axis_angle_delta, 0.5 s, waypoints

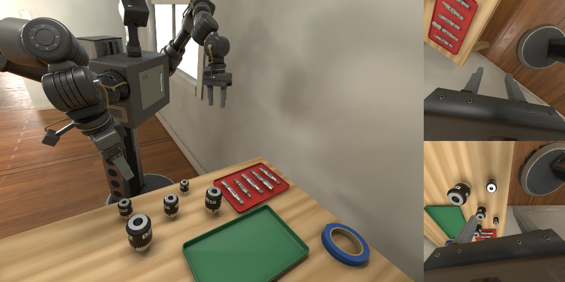R 323 -508 181, 19 16 -97, -83 55 -7, 78. L 465 -88 225, 12 -10 -99, -92 37 -15, 48. Camera 620 -833 520, -18 83 -53, 96 26 8

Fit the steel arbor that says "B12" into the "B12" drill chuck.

right position: -1.7 -2.2 -1.8; rotation: -0.11 -0.39 0.91 45.4; gripper: 7.2
left position: 5.9 -2.2 -3.1; rotation: -0.24 0.04 0.97 53.0; gripper: 3.6
